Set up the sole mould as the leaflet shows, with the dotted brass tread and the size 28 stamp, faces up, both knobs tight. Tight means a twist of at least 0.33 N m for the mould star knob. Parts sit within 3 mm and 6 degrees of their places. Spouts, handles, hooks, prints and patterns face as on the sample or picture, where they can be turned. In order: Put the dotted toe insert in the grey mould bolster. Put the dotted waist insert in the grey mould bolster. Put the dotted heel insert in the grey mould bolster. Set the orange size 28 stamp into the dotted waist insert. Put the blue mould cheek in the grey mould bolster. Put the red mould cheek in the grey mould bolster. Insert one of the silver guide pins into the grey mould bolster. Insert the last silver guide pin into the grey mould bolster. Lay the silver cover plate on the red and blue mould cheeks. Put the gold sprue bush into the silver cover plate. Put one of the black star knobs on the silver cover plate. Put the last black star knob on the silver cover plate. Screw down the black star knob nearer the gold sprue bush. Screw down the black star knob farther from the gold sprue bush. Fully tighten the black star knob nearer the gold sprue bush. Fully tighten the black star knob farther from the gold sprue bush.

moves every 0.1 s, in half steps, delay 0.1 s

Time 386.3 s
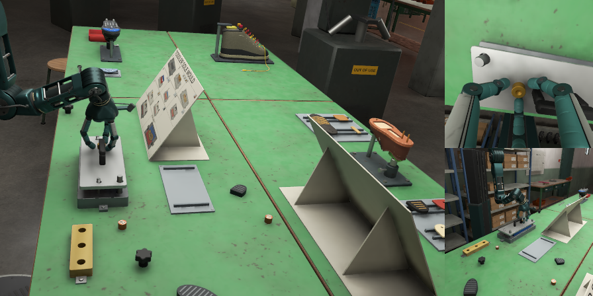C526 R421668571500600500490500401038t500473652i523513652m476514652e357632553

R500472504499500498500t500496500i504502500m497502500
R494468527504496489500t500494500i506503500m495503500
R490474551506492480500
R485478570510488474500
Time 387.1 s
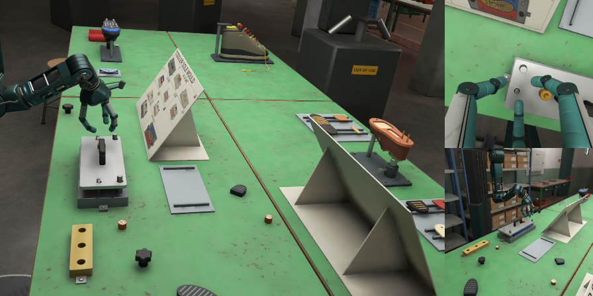C526 R418659590523597512501512401050t500467652i529517652m471517652e346632552

R486486581528490474500
R486488581529490476500
R484490582530490480500
R485490579533488481500
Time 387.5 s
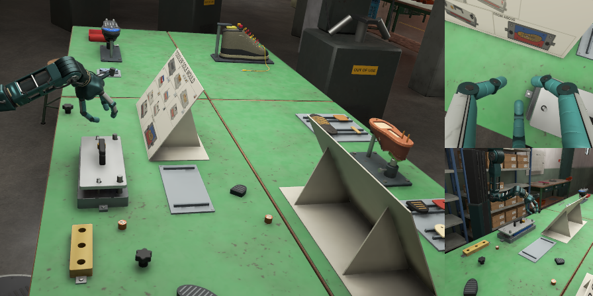C526 R416656608539587532512529405050t500467652i529517652m471517652e338631548

R487490578533488481500
R488492576531490482500
R485492575532490483500
R477496580530486489500
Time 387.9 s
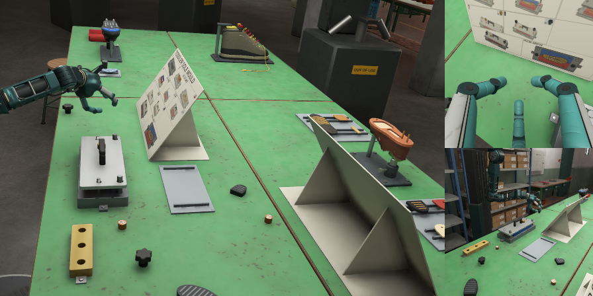C526 R413653626546571553525547415050t500467652i529517652m471517652e336630544

R470500586523486496500
R461504579506488508500
R453510567489488520500
R450516555479488527500
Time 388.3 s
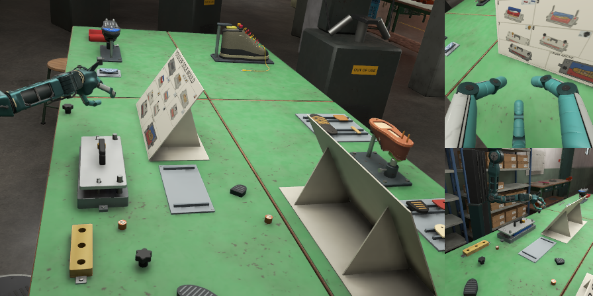C526 R406653643543561567533558426050t500467652i529517652m471517652e341631544

R450518544475490527500
R448518541471492524500
R446520542470494522500
R446522542470494520500
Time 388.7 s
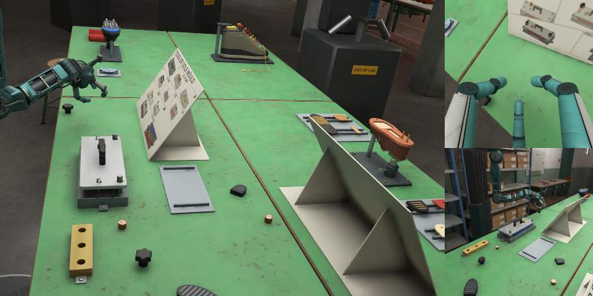C526 R395657653526578557529550418050t500467652i529517652m471517652e349632552

R444522541469492518500
R442522541467492519500
R442524541466494517500
R441526544464494514500
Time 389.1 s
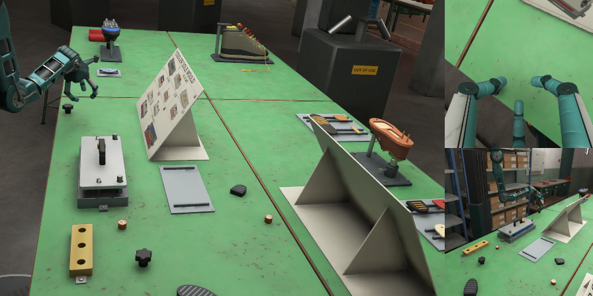C526 R382662662511592537527533410050t500467652i529517652m471517652e355631565

R440526542466494511500
R440526542467496510500
R445528540468496508500
R460528529476498506500
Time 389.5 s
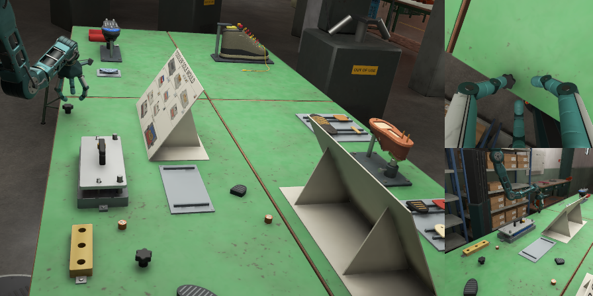C526 R369668670502599512529511405050t500467652i529517652m471517652e357626583

R478524514486498504500
R491514504
R498504501500500500500
hold
